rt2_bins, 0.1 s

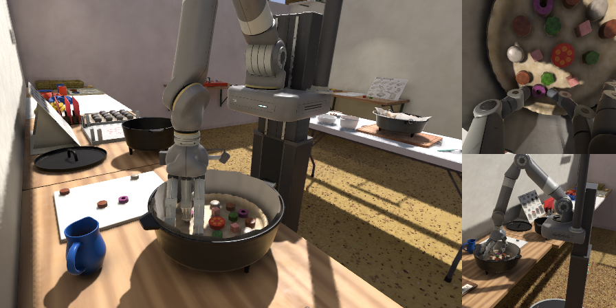R 478 125 70, 2 2 -100, 63 78 3, 32, tips 0 -29 176, 30 121 161, 0 26 179, -30 117 163. Base. Camera 810 601 439, -66 -66 -35, -72 70 5

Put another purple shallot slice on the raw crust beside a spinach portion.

0 127 129 135 128 128 128 198 128 128 128 128 128 128 128 128 128 128 128 128 128 128 128
